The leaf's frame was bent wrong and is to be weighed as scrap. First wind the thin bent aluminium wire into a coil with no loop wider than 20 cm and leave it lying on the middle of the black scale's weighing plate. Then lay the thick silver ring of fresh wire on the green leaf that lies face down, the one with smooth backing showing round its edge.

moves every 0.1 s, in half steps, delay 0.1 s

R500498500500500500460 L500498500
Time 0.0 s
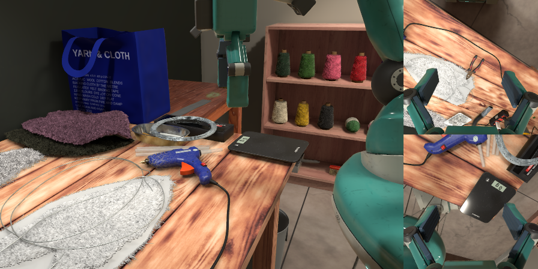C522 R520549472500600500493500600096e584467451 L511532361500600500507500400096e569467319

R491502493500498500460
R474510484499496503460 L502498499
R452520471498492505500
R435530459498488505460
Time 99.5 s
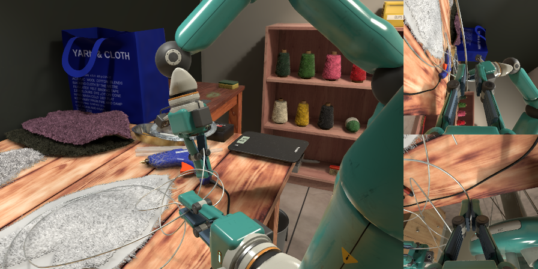C522 R500582401524593474567504574001e542486435 L496572354444500583500400500014e541504284

R455492550505450519500
R447494545504450520500
R435498538501450519500
R431500531500450517500
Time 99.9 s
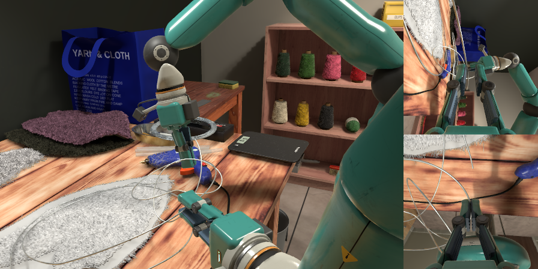C522 R490581413520597485533508594001e540488436 L495572354444500583500400500014e541504284

R442500521499460513500
R459500512497472510500
R481500505498484505500
R496498501
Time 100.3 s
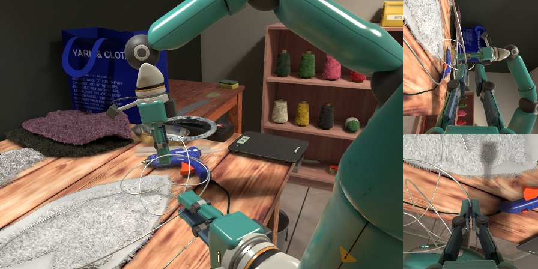C522 R477582418514598489502511599001e534495435 L495572354444500583500400500014e541504284

hold
hold
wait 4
L498498505
L497498508
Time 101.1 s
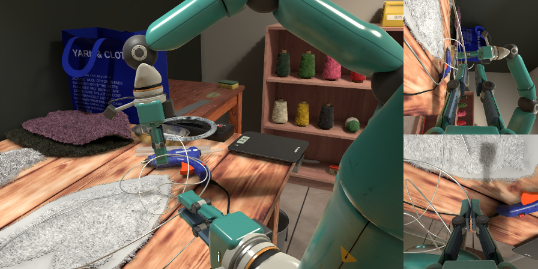C522 R477582418514598489500512599001e534495434 L495572354444500583500400500014e541504284

L498498507
hold
hold
hold
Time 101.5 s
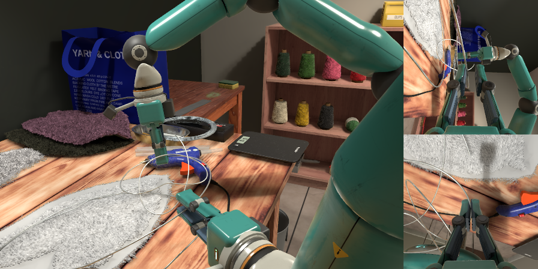C522 R477582418514598489500512599001e534495434 L495572355444500583500400500014e540505285

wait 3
L500496500500500500486
hold
hold
L502498499
hold
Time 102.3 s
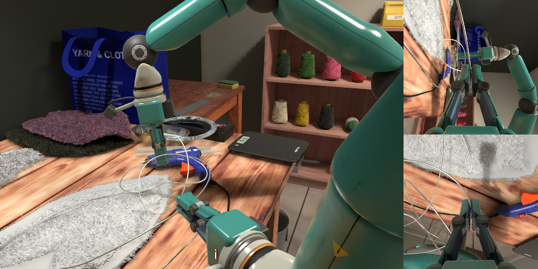C522 R477582418514598489500512599001e534495434 L495572355444500583500400500003e541504285

hold
hold
hold
hold
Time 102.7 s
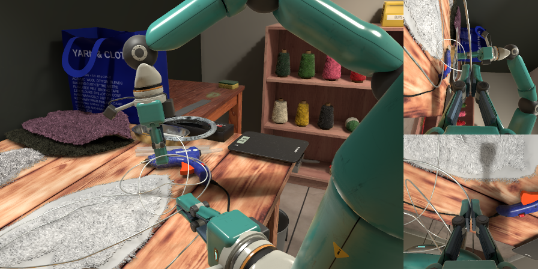C522 R477582418514598489500512599001e534495434 L495572355444500583500400500001e540504285

R490498491501480504500
R477498479500458506500
R465500464501436508500
R456502455502418510500
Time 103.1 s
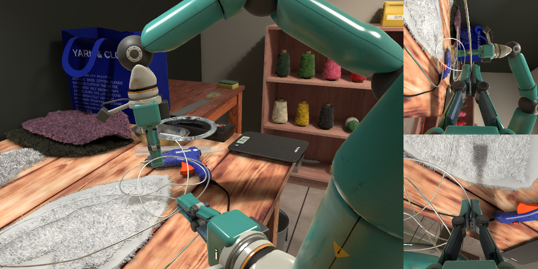C522 R473582415513599492478511597001e532497432 L495572355444500583500400500001e540504285

R458504448503410512500
R463504444501410514500
R468504441499408513500
R473504442495408510500
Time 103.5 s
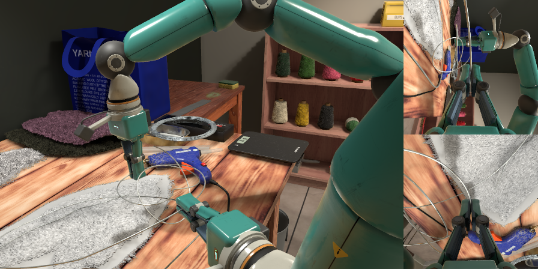C522 R464584403507600500422505563002e527503421 L495572355444500583500400500001e540504286

R477502440493408509500
R485500439490408506500
R502496433488408503500
R517492429486406501500
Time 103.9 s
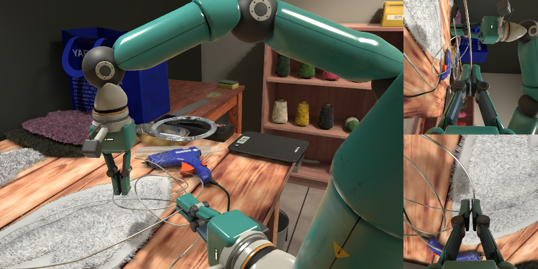C522 R460585390503600497400503500003e525508413 L495572355444500583500400500001e540504286

R535488430487406501500
R546486437489410500500
R544486453493426498500
R534488472495446498500
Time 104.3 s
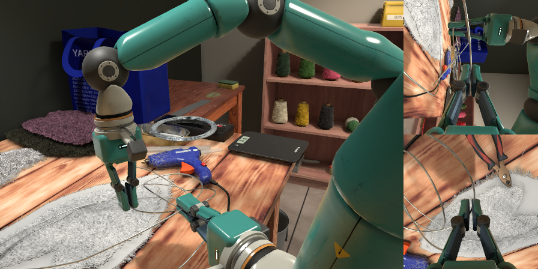C522 R467583375507599492422500438003e527505407 L495572355444500583500400500001e541504285

R519492488497470497500
hold
hold
hold
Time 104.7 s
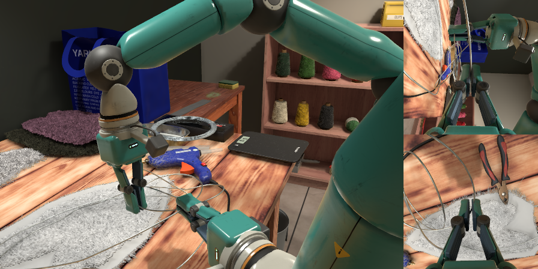C522 R471582372510599491434500425003e528503406 L495572355444500583500400500001e540504285

hold
R496498512501524502500
R491498525503552501500
R489496539505570502500
R490496545507582502500
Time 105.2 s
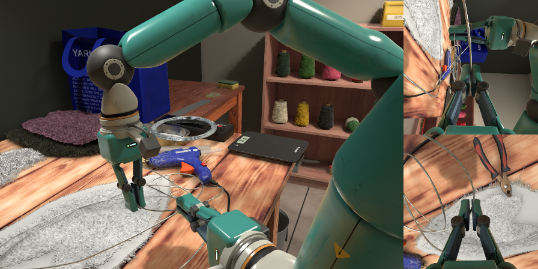C522 R469582375508599491420500440003e528503408 L495572355444500583500400500001e540504285

R495498547509586501500
R499498552510588498500
R503498552510588498500
R507496551511584496500
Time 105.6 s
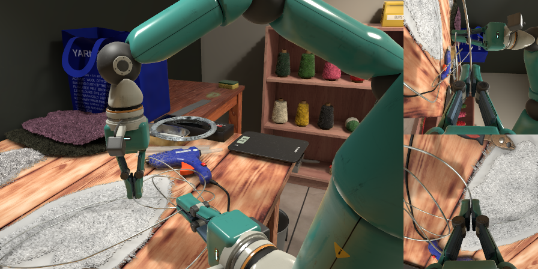C522 R468582386502600494400502501001e530499414 L495572355444500583500400500001e541504285

R510496548510574494500
R511496539509562494500
R507498523506536498500
hold
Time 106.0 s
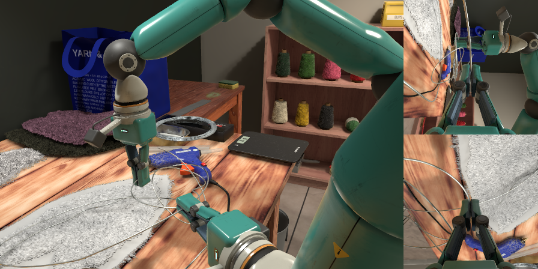C522 R469582396504600500417503556000e531497418 L495572355444500583500400500001e540504285

hold
R501496497500500500500
hold
hold
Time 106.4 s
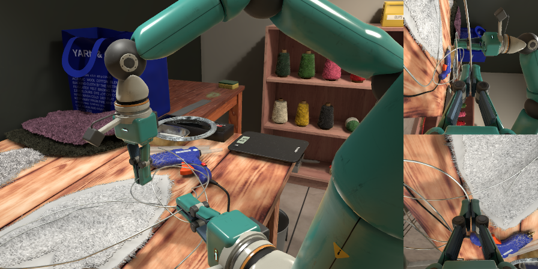C522 R470582397504600500420503560000e531497419 L495572355444500583500400500001e540504285

R502498499500502500522
hold
hold
hold
